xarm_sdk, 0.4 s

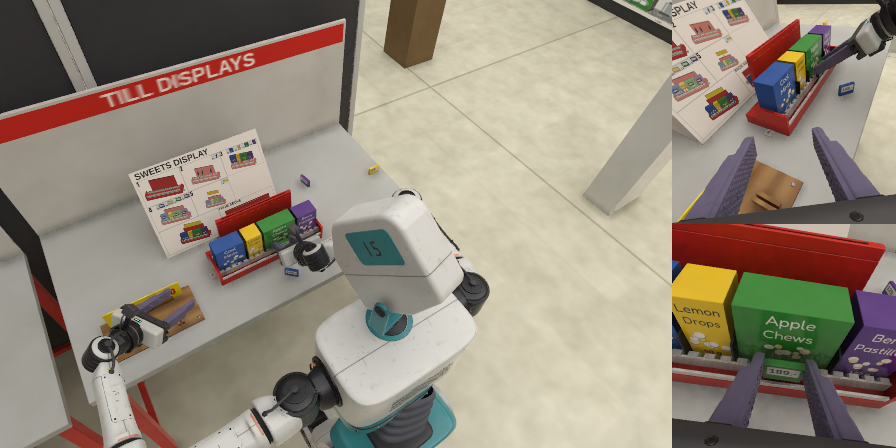R 559 4 923, 76 0 -65, 0 -100 0, 45. L 470 364 1029, 48 -72 -50, -83 -55 0, 65. Base. Camera -207 366 2108, 50 -36 -79, -54 -84 5
right.set_servo_cartesian([559.2, 3.5, 923.0, 180.0, -49.6, -0.2])
right.set_gripper_position(299)
left.set_servo_cartesian([470.3, 364.2, 1029.5, 179.6, -59.7, -56.1])
left.set_gripper_position(431)
base.move(0.0, 0.0, 0.0)

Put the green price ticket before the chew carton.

right.set_servo_cartesian([560.3, 2.6, 912.4, 180.0, -49.7, -0.3])
right.set_gripper_position(209)
left.set_servo_cartesian([470.3, 364.0, 1029.6, 179.6, -59.7, -56.1])
